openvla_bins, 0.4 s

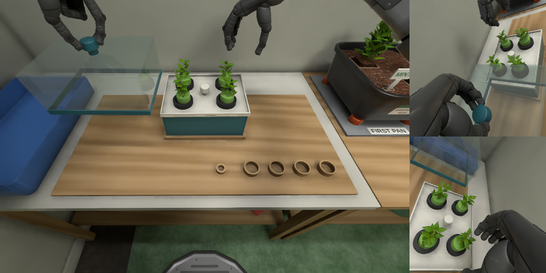R 101 -229 454, 0 61 79, -92 -30 24, 58, tips 15 10 125, 21 83 126, 4 83 126, -13 84 122, -27 86 109. L -243 -199 367, -1 62 78, -70 56 -44, 25, tips 15 -26 124, 24 -66 125, 6 -66 125, -10 -42 57, -22 -41 52. Base. Head 0 41. Camera 1244, 0 -61 -79

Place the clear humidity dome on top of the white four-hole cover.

191 163 134 128 128 128 153 128 128 128 128 128 128 128 128 128 128 128 128 128 128 128 179 87 93 126 126 130 27 128 128 128 128 128 128 128 128 128 128 127 127 128 128 128 128 128 128 128 128
